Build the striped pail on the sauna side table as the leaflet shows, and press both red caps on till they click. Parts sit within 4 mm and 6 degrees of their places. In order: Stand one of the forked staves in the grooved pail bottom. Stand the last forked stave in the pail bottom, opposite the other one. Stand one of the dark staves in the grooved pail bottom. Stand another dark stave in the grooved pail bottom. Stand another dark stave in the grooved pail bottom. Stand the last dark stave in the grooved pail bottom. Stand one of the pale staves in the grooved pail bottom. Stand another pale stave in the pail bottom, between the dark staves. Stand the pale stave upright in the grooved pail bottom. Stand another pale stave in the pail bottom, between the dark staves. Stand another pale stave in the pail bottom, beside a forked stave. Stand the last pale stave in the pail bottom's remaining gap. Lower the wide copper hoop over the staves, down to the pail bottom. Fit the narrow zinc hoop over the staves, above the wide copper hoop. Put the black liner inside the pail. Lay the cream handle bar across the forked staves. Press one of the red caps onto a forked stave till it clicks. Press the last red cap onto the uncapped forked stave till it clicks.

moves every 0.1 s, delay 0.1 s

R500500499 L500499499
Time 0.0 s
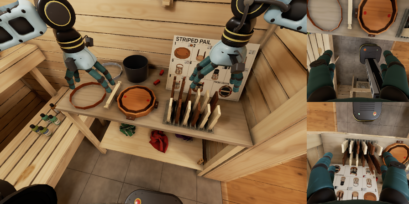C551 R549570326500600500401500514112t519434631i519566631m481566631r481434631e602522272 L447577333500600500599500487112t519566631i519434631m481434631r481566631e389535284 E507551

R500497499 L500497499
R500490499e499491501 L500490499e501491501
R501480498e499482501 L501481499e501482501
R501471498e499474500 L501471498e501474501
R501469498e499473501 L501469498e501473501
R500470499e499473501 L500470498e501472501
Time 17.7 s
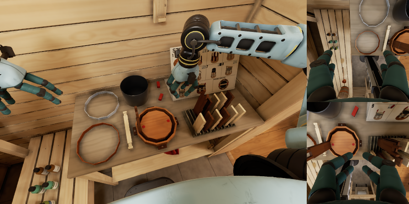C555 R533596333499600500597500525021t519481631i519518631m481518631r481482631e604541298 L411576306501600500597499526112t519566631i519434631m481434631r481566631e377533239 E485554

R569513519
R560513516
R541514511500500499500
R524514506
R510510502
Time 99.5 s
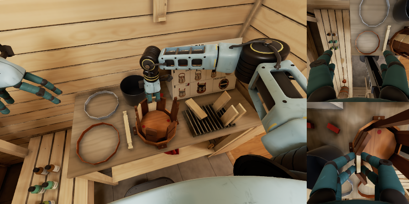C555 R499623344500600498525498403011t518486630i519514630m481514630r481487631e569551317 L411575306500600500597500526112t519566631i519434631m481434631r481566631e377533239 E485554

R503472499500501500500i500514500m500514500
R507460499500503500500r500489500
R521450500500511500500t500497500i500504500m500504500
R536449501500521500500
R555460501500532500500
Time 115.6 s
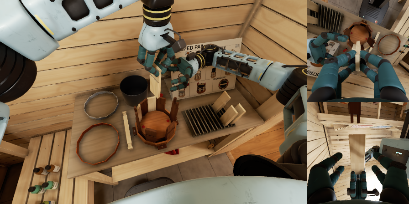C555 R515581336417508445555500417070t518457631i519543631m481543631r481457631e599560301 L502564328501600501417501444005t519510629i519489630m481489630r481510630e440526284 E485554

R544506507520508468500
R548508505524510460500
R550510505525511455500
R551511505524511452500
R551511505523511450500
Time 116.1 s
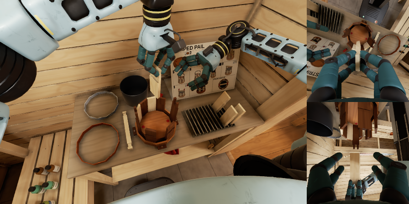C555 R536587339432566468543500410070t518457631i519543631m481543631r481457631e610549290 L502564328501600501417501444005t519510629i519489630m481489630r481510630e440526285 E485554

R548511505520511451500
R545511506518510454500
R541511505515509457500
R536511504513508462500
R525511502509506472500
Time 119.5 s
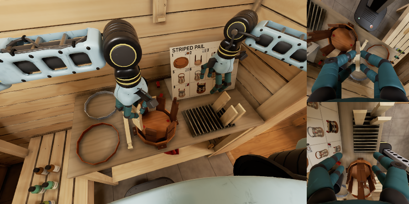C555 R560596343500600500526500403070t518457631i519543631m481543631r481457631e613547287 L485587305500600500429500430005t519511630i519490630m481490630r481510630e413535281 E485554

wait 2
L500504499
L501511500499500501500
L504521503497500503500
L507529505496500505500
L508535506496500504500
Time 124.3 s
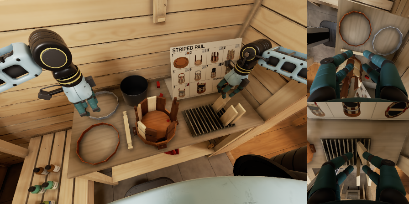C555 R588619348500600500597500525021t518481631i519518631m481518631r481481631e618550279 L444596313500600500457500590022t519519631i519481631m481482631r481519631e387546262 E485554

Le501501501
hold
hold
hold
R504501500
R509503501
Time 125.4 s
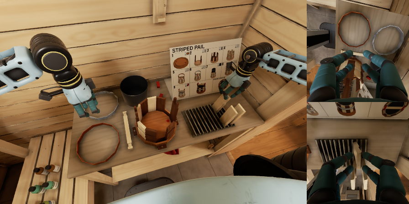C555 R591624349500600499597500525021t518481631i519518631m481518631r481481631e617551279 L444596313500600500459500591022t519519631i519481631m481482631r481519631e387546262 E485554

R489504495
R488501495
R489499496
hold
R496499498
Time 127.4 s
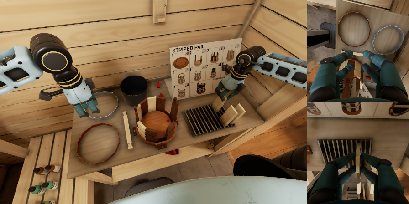C555 R587622348500600500597500525005t518490630i519511630m481510630r481490630e617551279 L444596313500600500459500591022t519519631i519481631m481482631r481519631e387546262 E485554

R487455490500507500500
R473448481500516500500
R458448472500524500500
R446453464499531499500
R439459460499535499500
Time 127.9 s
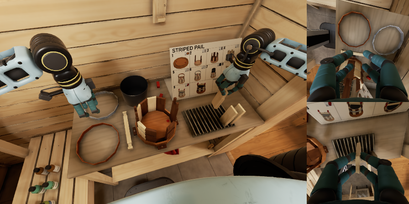C555 R575604340500600501600500501005t518490630i519511630m481510630r481490630e618549277 L444596313500600500459500591022t519519631i519481631m481482631r481519631e387546262 E485554

R436466457499537500500
R435470456499539500500
R433473455499539500500e483489529
R433475455498540500500e477483536
R432476455498540500500e471481541
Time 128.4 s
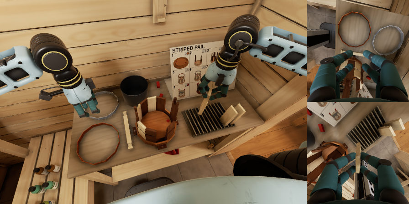C555 R545590321501600500582499443005t518490630i519511630m481510630r481490630e613545286 L444596313500600500459500591022t519519631i519481631m481482631r481519631e387546262 E485554

R432478454498540500500e463478544
R432480454499540500500
R432484454499540501500
R437491457499537501500
R445500462498532501500
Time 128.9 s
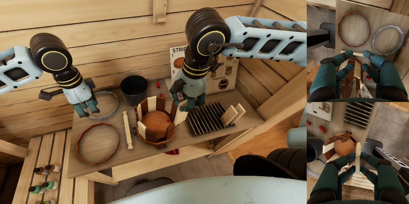C555 R520583305501600500544499410005t518490630i519511630m481510630r481490630e595535305 L444596313500600500459500591022t519519631i519481631m481482631r481519631e387546262 E485554

R463509473498522501500
R480515485499512501500e480497510
R494512494
hold
R501501498
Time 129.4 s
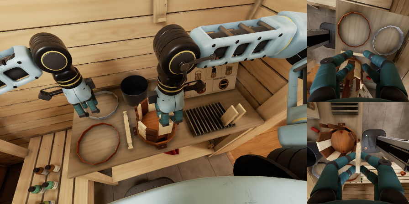C555 R510587299501600499525498403005t518490630i519511630m481510630r481490630e585533310 L444596313500600500459500591022t519519631i519481631m481482631r481519631e387546262 E485554

hold
hold
R500500499
hold
hold
hold
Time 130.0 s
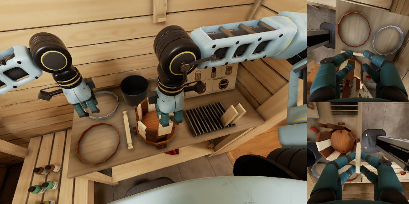C555 R510587299500600498525498403005t518490630i519511630m481510630r481490630e585533310 L444596313500600500459500591022t519519631i519481631m481482631r481519631e387546262 E485554

hold
R501500499
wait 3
R500504501
R500510503
R499521507497500499500
R498529509495500499500
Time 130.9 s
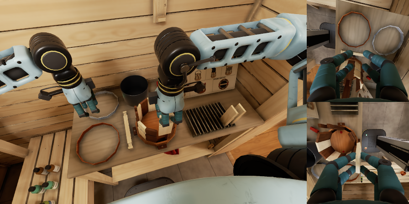C555 R510589300501600498525498403005t518490630i519511630m481510630r481490630e586535310 L444596313500600500459500591022t519519631i519481631m481482631r481519631e387546262 E485554

R497535510495500499500
R498537508497500499500
R499535504501500500500
R500532501504500501500
R500530499505500502500
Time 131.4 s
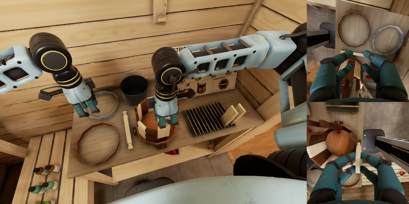C555 R509604303502600493525493404005t518490630i519511630m481510630r481490630e584542312 L444596313500600500459500591022t519519631i519481631m481482631r481519631e387546262 E485554

R501529498504500502500
R501527498503500501500
R501526499
R500525499
R500523499e496508502
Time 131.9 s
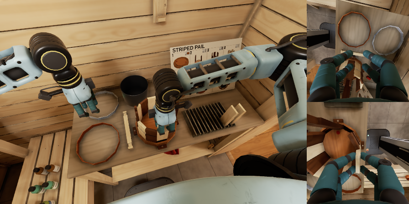C555 R509616303501600498526498403005t518490630i519511630m481510630r481490630e583547313 L444596313500600500459500591022t519519631i519481631m481482631r481519631e387546262 E485554

R500520499e497506502
R501515499
R501509499
R501504499
hold
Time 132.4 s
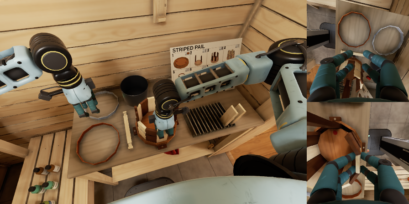C555 R509623303501600498526498403005t518490630i519511630m481510630r481490630e582549313 L444596313500600500459500591022t519519631i519481631m481482631r481519631e387546262 E485554

hold
hold
R500501499t500507497i500488494m500489495r500511495
Rt500500501i500501500m500499500r500499500
Rt500498500i500502500m500502500r500498500
R500498499t500496500i500504500m500504500r500496500
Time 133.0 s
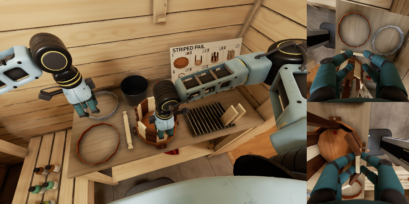C555 R509624303501600498526498403008t518489631i519513631m481512631r481488630e582550313 L444596313500600500459500591022t519519631i519481631m481482631r481519631e387546262 E485554

R501492499t500493499i500506500m500506500r500494500
R502483500t500493500i500506500m500507500r500494500
R509469502500496500500t500496500i500503500m500504500
R520459505500489500500r500498501
R541461511500478500500
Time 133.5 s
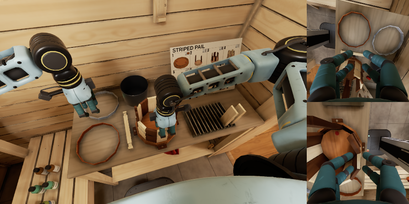C555 R512615304500600498529498404021t518482631i519518631m481519631r481482630e587546311 L444596313500600500459500591022t519519631i519481631m481482631r481519631e387546262 E485554

R560470516500468500500
R574484521500461500500
R580494522501457500500m500500501
R582502523501456500500
R582507522501456499500
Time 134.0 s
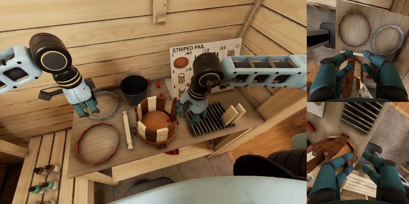C555 R540608312499600499574500433021t518482631i519518631m481519631r481481631e612547288 L444596313500600500459500591022t519519631i519481631m481482631r481519631e387546262 E485554

R582510522501456499500
R581511522500456499500
R582511523501456499500e515511448
R581511522501457499500e509510459
R575512520501460499500
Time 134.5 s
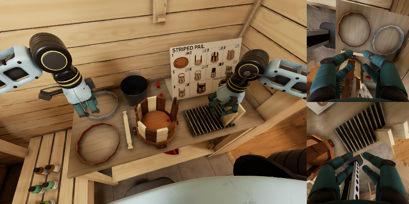C555 R574612322499600500600501490021t518482631i519518631m481519631r481481631e623552263 L444596313500600500459500591022t519519631i519481631m481482631r481519631e387546262 E485554

R566513517501465499500
R547514512501475499500
R528514507501485499500
R512510502
R504505500
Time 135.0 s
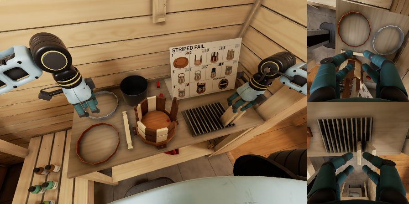C555 R593618327499600500597501524021t518482631i519518631m481519631r481481631e623553258 L444596313500600500459500591022t519519631i519481631m481482631r481519631e387546262 E485554

R501501499500499499500
hold
hold
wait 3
R498498499
R497498499
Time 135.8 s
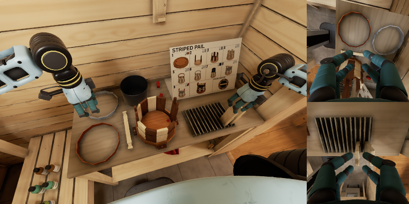C555 R593618328500600500597500525021t518482631i519518631m481519631r481481631e623552258 L444596313500600500459500591022t519519631i519481631m481482631r481519631e387546262 E485554

hold
hold
hold
R500505499
R499511498
R499516498
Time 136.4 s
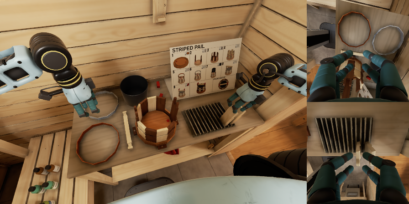C555 R593619328500600499597500525021t518482631i519518631m481519631r481481631e623552259 L444596313500600500459500591022t519519631i519481631m481482631r481519631e387546262 E485554

R499516498
R499511498
hold
hold
hold
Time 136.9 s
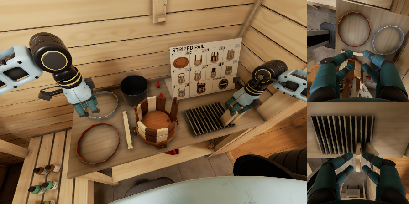C555 R593624327500600499597500525021t518482631i519518631m481519631r481481631e623552259 L444596313500600500459500591022t519519631i519481631m481482631r481519631e387546262 E485554

R500500499t500504501i500496501m500494500r500506500
R500501499
Rt500504500i500496500m500494499
R499500499t500506500i500494500m500494500r500506500
Rt500502499i500498499m500498499r500502499
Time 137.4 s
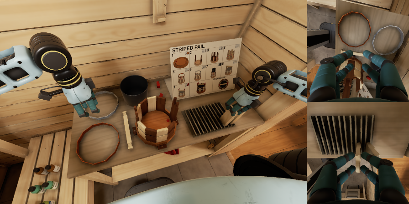C555 R593625327500600500597500525011t518487631i519514631m481512631r481487631e623552259 L444596313500600500459500591022t519519631i519481631m481482631r481519631e387546262 E485554

Rt500504498i500493497m500493497r500507497
Rt500509495i500485493m500484492r500515492
R499498499t500514493i500478489m500477488r500523488
R499492499
R499483499
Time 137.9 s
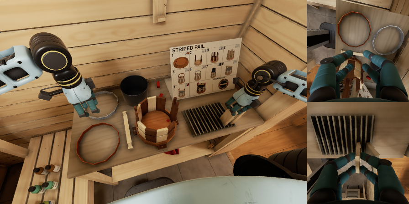C555 R592624327500600499597500525005t518489629i519510630m481510630r481489630e623552259 L444596313500600500459500591022t519519631i519481631m481482631r481519631e387546262 E485554

R496466501
R489452503500498500500
R474444511500495499500
R457445519500491499500
R442454526500487499500
